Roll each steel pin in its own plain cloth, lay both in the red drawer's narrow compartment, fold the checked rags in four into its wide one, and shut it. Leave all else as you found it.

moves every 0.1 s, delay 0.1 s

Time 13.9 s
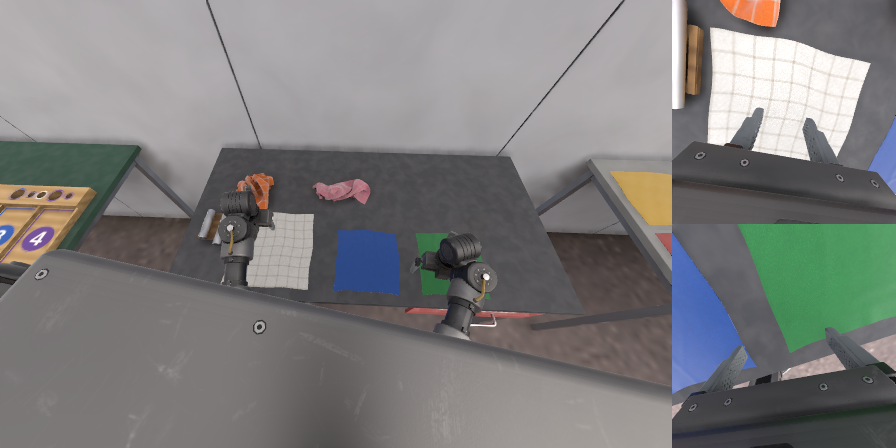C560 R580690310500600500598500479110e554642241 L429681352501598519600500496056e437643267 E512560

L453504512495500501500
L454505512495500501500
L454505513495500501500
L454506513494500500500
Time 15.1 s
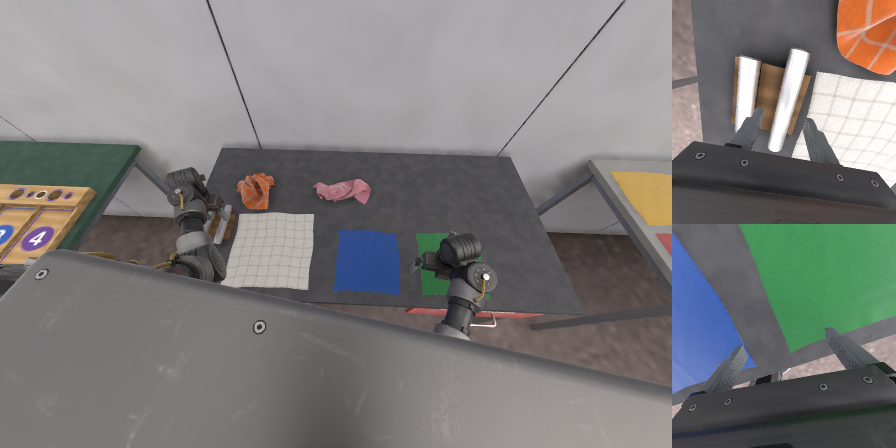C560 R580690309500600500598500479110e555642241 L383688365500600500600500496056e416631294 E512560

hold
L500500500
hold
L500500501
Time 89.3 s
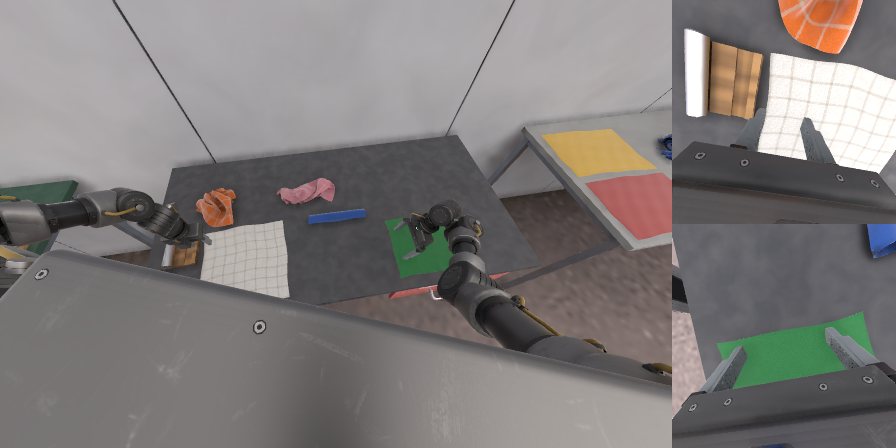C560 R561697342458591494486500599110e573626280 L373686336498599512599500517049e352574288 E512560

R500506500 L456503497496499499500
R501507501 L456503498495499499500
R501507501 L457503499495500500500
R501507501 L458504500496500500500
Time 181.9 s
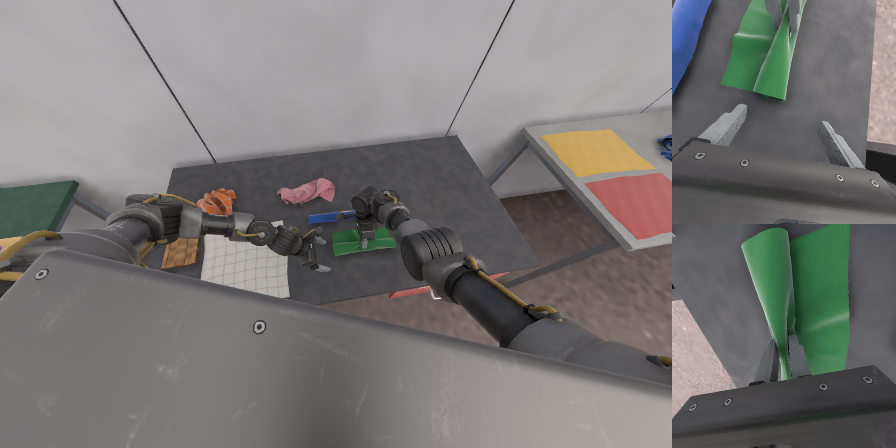C560 R526699342505596473486527595015e549610297 L490698330556582510518500402100e397608316 E512560

hold
R503512496500500500505
hold
R503513495500501500505
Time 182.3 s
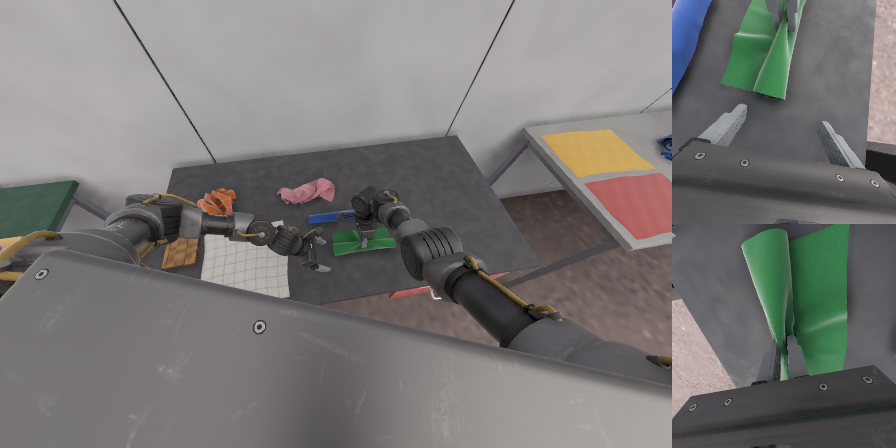C560 R525699342505596473485527595011e549610297 L490698330556582510518500402100e397608316 E512560

hold
R503513494500501500505
hold
R503513494499500500505
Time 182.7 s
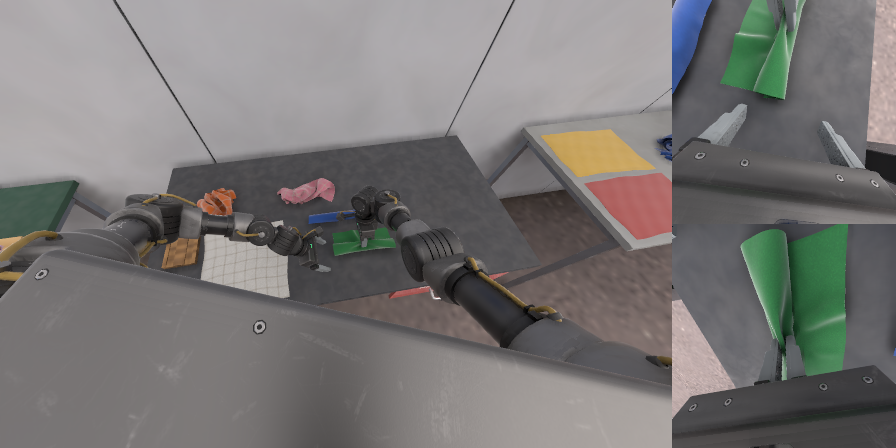C560 R525699342504596474486526595008e549611296 L490697330556582510518500402100e397608316 E512560

hold
hold
R503507496500501500514
R502501497500501500523
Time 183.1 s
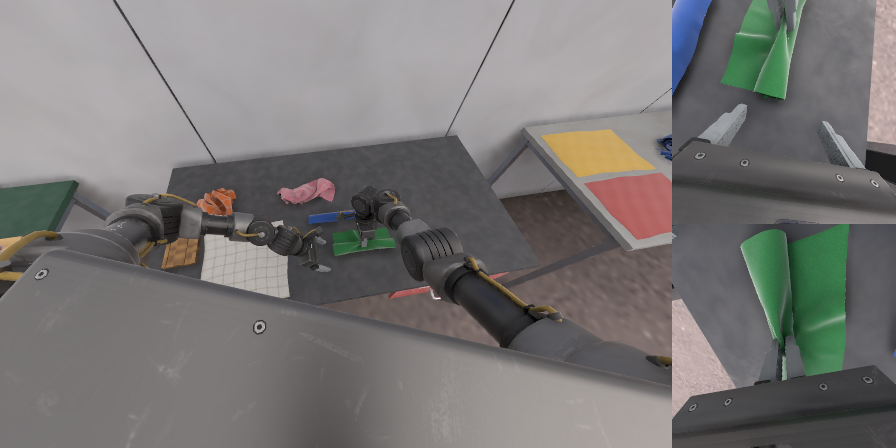C560 R525699342504596473486527595006e549611296 L490697330556582510518500402100e397608316 E512560

R502498498
R502495500500500500532
R502492502
R501491502
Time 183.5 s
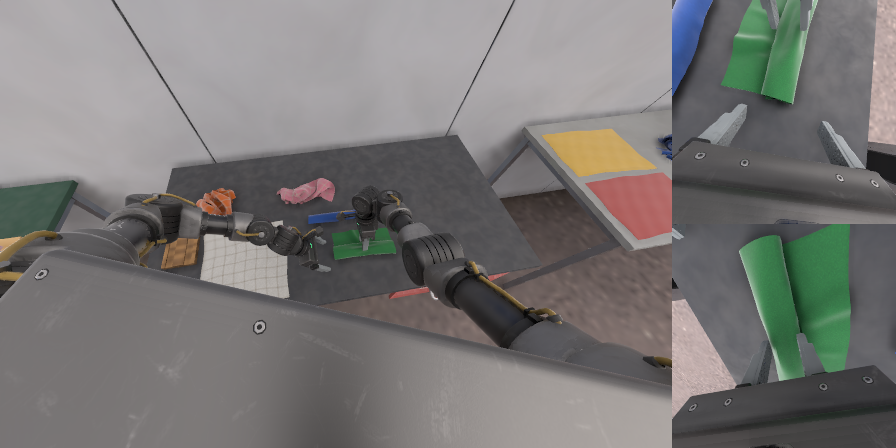C560 R525697341504596473486527595040e550613294 L490697329556582510518500402100e397608316 E512560

hold
hold
hold
hold
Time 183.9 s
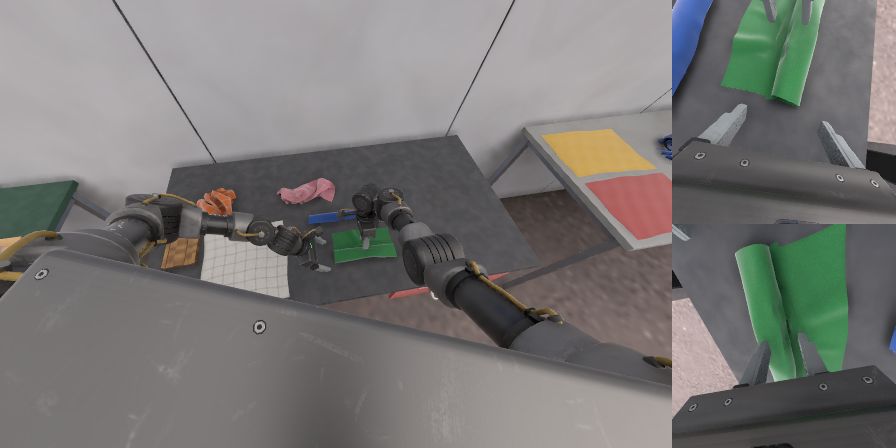C560 R526695341504596473486527595040e550613294 L490697329556582510518500402100e397608316 E512560

hold
L501500500
R502500499500501500500 L502500500500501500500 B500500503
R503500499 L503500500 B500500506
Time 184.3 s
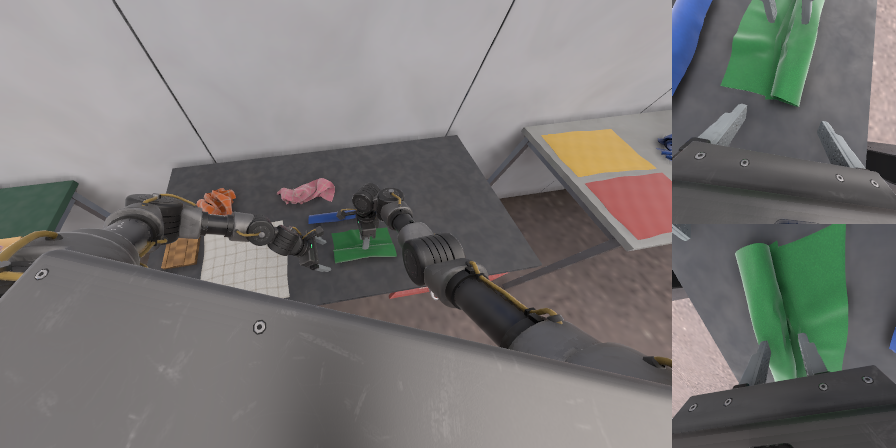C560 R526695341504596473486527595040e550613294 L491697330556582510517500402100e397608316 E512560

R504500499 L503500500 B500500510
R505500498500501500500 L504500500500501500500 B500500513
R506500498500502500500 L506500500500502500500 B500500515
R509500497500502500500 L508500500500502500500 B500500517
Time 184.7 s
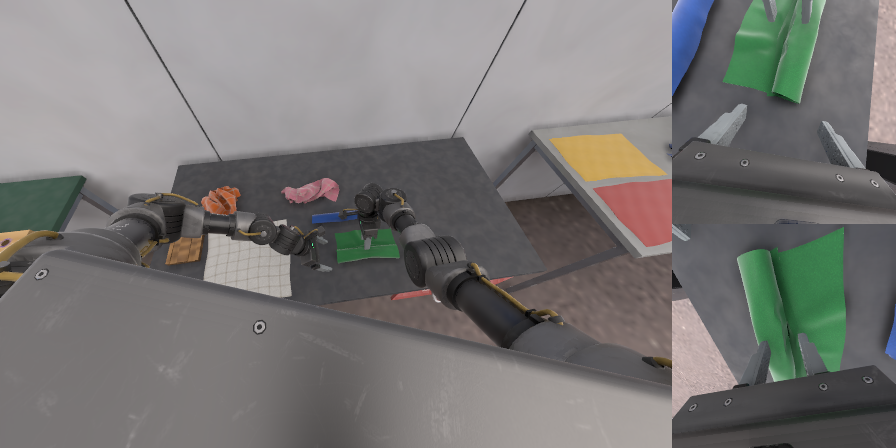C560 R528695341504596473488527596040e551615293 L492697330556582509516500401100e399608316 E512560

R512500497500503500500 L511500500500503500500 B500500519
R514500496500503500500 L513500500500503500500e513500507 B500500521
R516501495499504500500 L515500500500504500500 B500500522
R517501494499504500500 L515500500500504500500 B500500523
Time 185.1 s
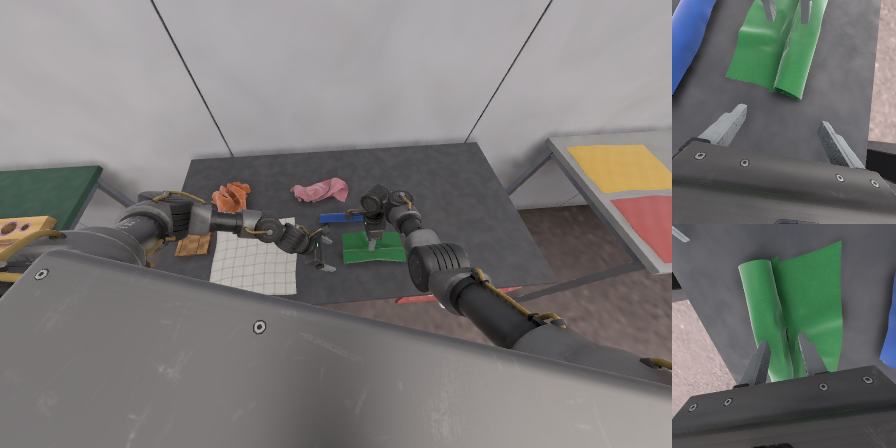C560 R533695339503596473492527596040e554618290 L497698330557582506512500401100e403608319 E512560

R518500494500505500500 L516500499500505500500 B500500524
R518500493500505500500 L517500499500505500500 B500500524
R519500492500505500500 L518500499500505500500 B500500523
R520500492500504500500 L519500499500504500500 B500500521
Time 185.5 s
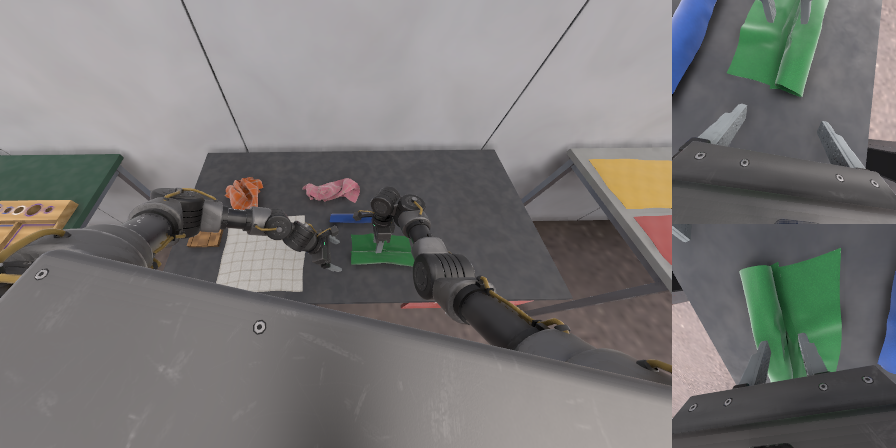C560 R541695337500596473499527596040e558622285 L504698329557582502504500400100e410609322 E512560

R519501492500504500500 L519500499500504500500 B500500520
R519500492500504500500 L518500498500505500500 B500500518
R517500492500505500500 L515500498500504500500 B500500516
R515500493500504500500 L514500497500504500500 B500500513
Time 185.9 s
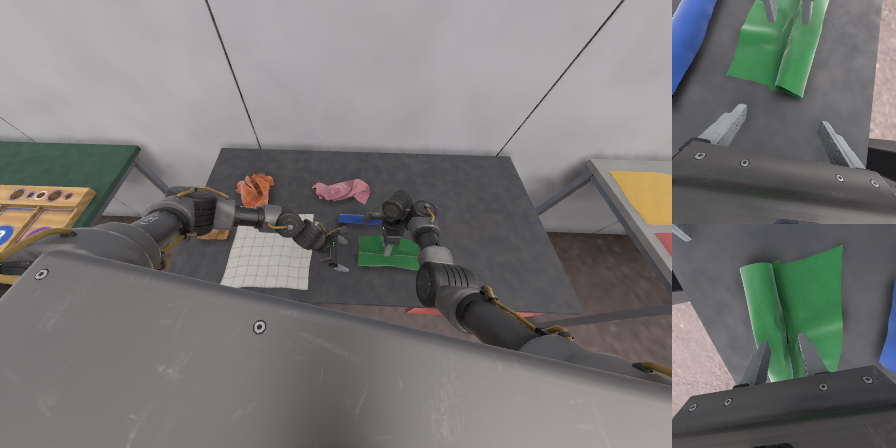C560 R547695334499596473504527596040e559625281 L510698329557582499499500400100e416610322 E512560

R513501493499503500500 L512500498500503501500 B500500511
R512500495499503500500 L511500498500503500500 B500500508
R510500496 L509500499500502500500 B500500505
R507500496500502499500 L507500499500502500500
